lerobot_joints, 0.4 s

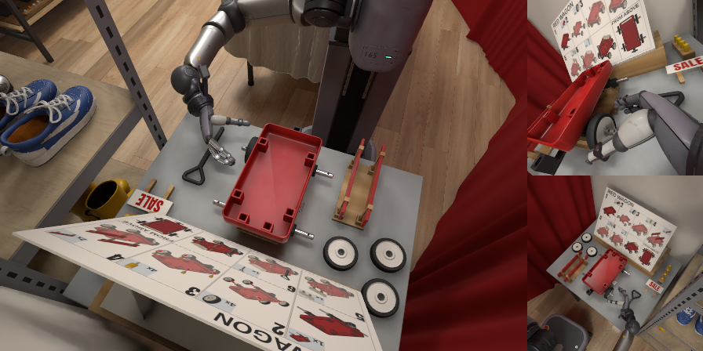R joints 144 115 38 104 130 54 -155, 430 -302 76, 8 96 -25, 95 -15 -26, 81, tips 13 -10 103, 18 88 105, 3 89 106, -11 90 102. Torso joints 650. Base. Camera 846 -149 653, -50 -11 -86, -21 98 0
{"j1.pos": 144.2, "j2.pos": 115.3, "j3.pos": 37.7, "j4.pos": 103.8, "j5.pos": 130.3, "j6.pos": 53.8, "j7.pos": -155.0, "grip.pos": 100, "thumb_x.pos": 12.7, "thumb_y.pos": -10.2, "thumb_z.pos": 103.3, "index_x.pos": 18.0, "index_y.pos": 88.3, "index_z.pos": 104.5, "middle_x.pos": 3.0, "middle_y.pos": 89.0, "middle_z.pos": 105.6, "ring_x.pos": -10.8, "ring_y.pos": 89.8, "ring_z.pos": 101.9, "t1.pos": 649.6, "forward.pos": 0.0, "left.pos": 0.0, "turn_left.pos": 0.0}

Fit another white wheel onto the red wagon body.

{"j1.pos": 143.1, "j2.pos": 108.4, "j3.pos": 47.1, "j4.pos": 107.6, "j5.pos": 128.0, "j6.pos": 55.3, "j7.pos": -147.3, "grip.pos": 100, "thumb_x.pos": 12.7, "thumb_y.pos": -10.4, "thumb_z.pos": 103.7, "index_x.pos": 18.0, "index_y.pos": 88.6, "index_z.pos": 104.6, "middle_x.pos": 3.1, "middle_y.pos": 88.9, "middle_z.pos": 105.5, "ring_x.pos": -10.7, "ring_y.pos": 89.2, "ring_z.pos": 102.0, "t1.pos": 650.1, "forward.pos": 0.0, "left.pos": 0.0, "turn_left.pos": 0.0}
